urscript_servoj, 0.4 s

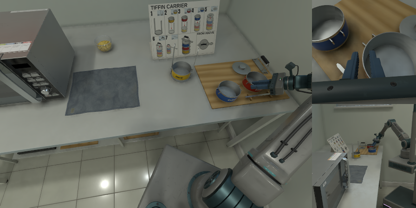R joints 22 53 -4 78 53 78 47, 644 -80 62, 10 77 -63, 99 -13 0, 19. Torso joints 412. Base. Camera -14 180 649, 48 23 -85, 43 -90 0
servoj([0.3823, 0.9229, -0.0648, 1.3601, 0.9212, 1.3548, 0.8246])
rq_move(210)
set_torso([0.412])
set_base([0.000, 0.000, 0.0000])

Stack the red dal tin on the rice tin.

servoj([0.3810, 0.9315, -0.0628, 1.3628, 0.9238, 1.3447, 0.8169])
